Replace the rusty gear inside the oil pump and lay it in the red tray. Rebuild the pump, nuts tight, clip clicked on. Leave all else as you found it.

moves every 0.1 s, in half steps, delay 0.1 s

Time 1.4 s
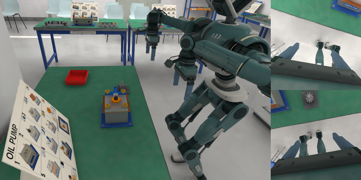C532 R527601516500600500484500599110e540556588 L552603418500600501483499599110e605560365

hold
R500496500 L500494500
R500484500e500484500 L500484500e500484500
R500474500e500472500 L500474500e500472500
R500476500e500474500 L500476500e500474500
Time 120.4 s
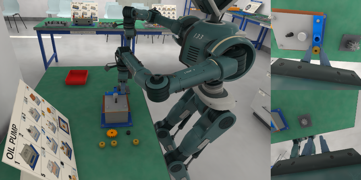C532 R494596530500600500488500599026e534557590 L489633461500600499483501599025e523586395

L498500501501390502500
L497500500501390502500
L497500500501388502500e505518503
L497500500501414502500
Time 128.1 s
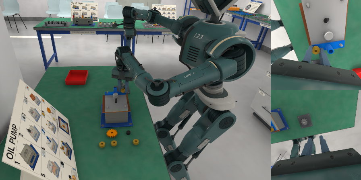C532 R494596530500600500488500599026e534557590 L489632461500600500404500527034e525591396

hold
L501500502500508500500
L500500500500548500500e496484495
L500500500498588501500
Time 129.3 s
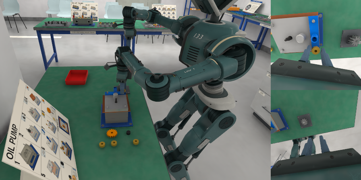C532 R494596530500600500488500599026e534557590 L489633461500600500538500592034e523583394

L500500500500610500500
L500500500500610500500
L500500500500612500500
L500498500498612501500
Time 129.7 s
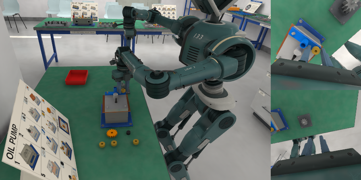C532 R494596530500600500488500599026e534557590 L489633461500600500594500535034e522580393

L500500500498612501500
L500500500498612501500e497484500
L500500500499610498500
L500500500499610498500
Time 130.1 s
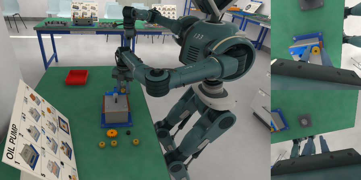C532 R494596530500600500488500599026e534557590 L489632461500600500589500453034e522577393

L500500500500612500500
L500498500501610502500
L500500500498610501500e499488498
L500500500498610501500
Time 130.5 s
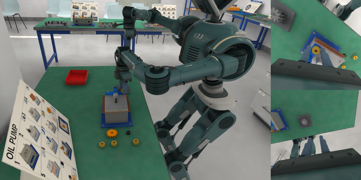C532 R494596530500600500488500599026e534557590 L489632461500600500525500403034e521576393

L500500500500612500500
L500500500500604500500
L500500500500564500500
L500500500500524500500
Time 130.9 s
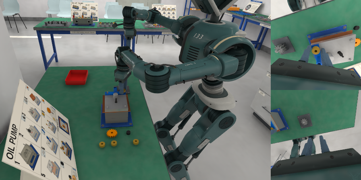C532 R494596530500600500488500599026e534557590 L489632461500600500451500413034e521575393

hold
hold
L500500500500498500466
Le498492501
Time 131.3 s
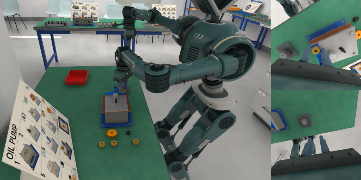C532 R494596530500600500488500599026e534557590 L489632461500600500447500415032e521575393

L500500500500500500500
hold
L498500501500492500500
L498498501500454500500
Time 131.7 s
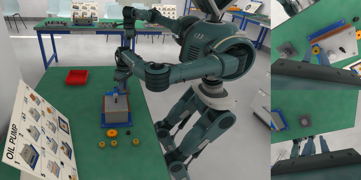C532 R494596530500600500488500599026e534557590 L489633461500600500449500414025e521574393

L498498501500412500500
L498498501500394500500
L498498501500390500500
L498498501500388500500e502506499
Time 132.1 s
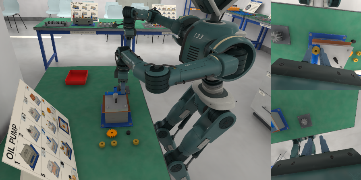C532 R494596530500600500488500599026e534557590 L489632461500600500519499402025e521576393

L500498500501388502500
L500498500501390502500
L500498500502388499500e502504499
L498496501503388500500
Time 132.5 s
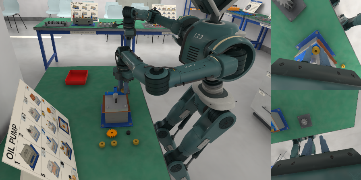C532 R494596530500600500488500599026e534557590 L489632461500600499586499448025e521577393

L500496500501390502500
L500496500501388502500
L500496500501388502500
L500496500501390502500e500506503
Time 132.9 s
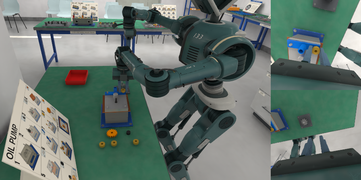C532 R494596530500600500488500599026e534557590 L489632461500600500592500538025e522580393

L500496500501388502500
L500496500501388502500
L500496500501390502500
L500494500502390499500
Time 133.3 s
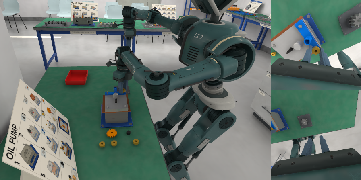C532 R494596530500600500488500599026e534557590 L489632461500600499534500594025e522583394

L500494500502390499500e501508502
L500494500501388502500
L500494500501388502500
L500494500501390502500
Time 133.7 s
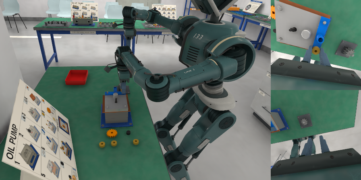C532 R494596530500600500488500599026e534557590 L489631461500600500463500593025e523586394

L500500500502390499500e504514505
L500502500502388499500
L500502500500396500500
L501500502500436500500
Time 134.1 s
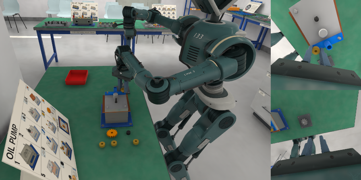C532 R494596530500600500488500599026e534557590 L489631461500600500407500537025e524589396

hold
L500500500500496500500
hold
L500500500
L500498500
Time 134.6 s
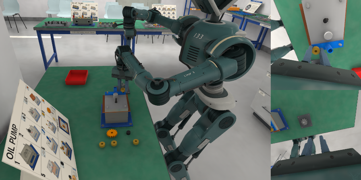C532 R494596530500600500488500599026e534557590 L489631461500600500404500527025e524590396

L500486500
L502472496500504500500
L502466477500520500500e498470473
L504472452500538500500e503456448
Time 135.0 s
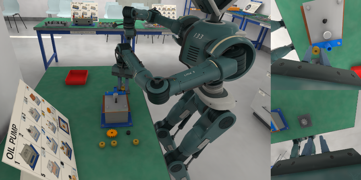C532 R494597530500600500488500599026e534557590 L489627459500600500406500533025e524587394

L506490424500558500500e519470426
L509508403500574500500e534488416
L510520394499582498500e544494413
L510522392499586498500
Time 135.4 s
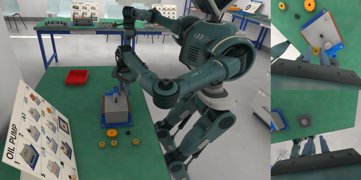C532 R494596530500600500488500599026e534557590 L491628437500600500441500580025e530582376

L508522393500586500500
L510522394500586500500
L510524392497586500500
L508524393497586500500
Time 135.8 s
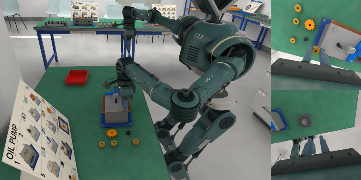C532 R494596530500600500488500599026e534557590 L493632416500600500493500600025e543581360

L508532398498582501500
L509546406498576501500
L507566425498560501500
L502582451499540498500
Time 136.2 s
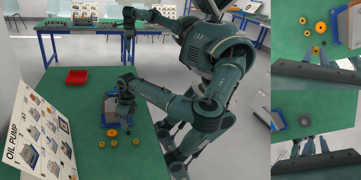C532 R494596530500600500488500599026e534557590 L494645395500600500548500588025e554582351

L500584476500520500500
L500572494
L500550500
L500528500
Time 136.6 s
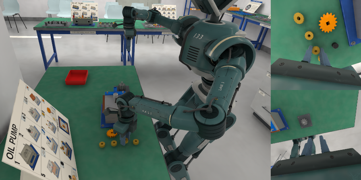C532 R494596530500600500488500599026e534557590 L494658394500600500553500585025e556587352

L500512500
hold
hold
L500502500499500498513
hold
